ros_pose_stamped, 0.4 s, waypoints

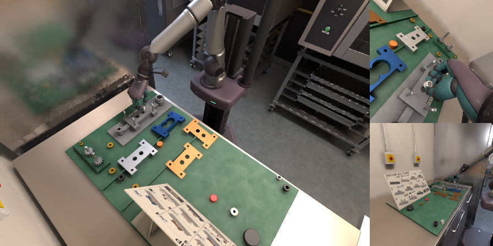R 482 -110 107, -1 1 -100, 99 17 -1, 10, tips 15 35 124, 24 61 125, 6 60 125, -10 43 56, -22 42 51. Base. Camera 849 449 817, -47 -38 -79, -65 76 2
pose: {position: {x: 0.4825, y: -0.1102, z: 0.1070}, orientation: {x: -0.644, y: -0.765, z: -0.001, w: 0.006}}
gripper: {position: 0.0104}
thumb: {thumb_x: 0.0150, thumb_y: 0.0351, thumb_z: 0.1244}
index: {index_x: 0.0238, index_y: 0.0609, index_z: 0.1250}
middle: {middle_x: 0.0064, middle_y: 0.0599, middle_z: 0.1250}
ring: {ring_x: -0.0100, ring_y: 0.0429, ring_z: 0.0558}
little: {little_x: -0.0219, little_y: 0.0416, little_z: 0.0506}
base: {forward: 0.0000, left: 0.0000, turn_left: 0.000}

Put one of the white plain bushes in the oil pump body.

pose: {position: {x: 0.4837, y: -0.1203, z: 0.0865}, orientation: {x: -0.644, y: -0.765, z: 0.001, w: 0.001}}
gripper: {position: 0.0000}
thumb: {thumb_x: 0.0157, thumb_y: 0.0441, thumb_z: 0.1210}
index: {index_x: 0.0228, index_y: 0.0568, index_z: 0.1236}
middle: {middle_x: 0.0063, middle_y: 0.0562, middle_z: 0.1235}
ring: {ring_x: -0.0101, ring_y: 0.0432, ring_z: 0.0557}
little: {little_x: -0.0212, little_y: 0.0408, little_z: 0.0513}
base: {forward: -0.0001, left: 0.0001, turn_left: 0.000}
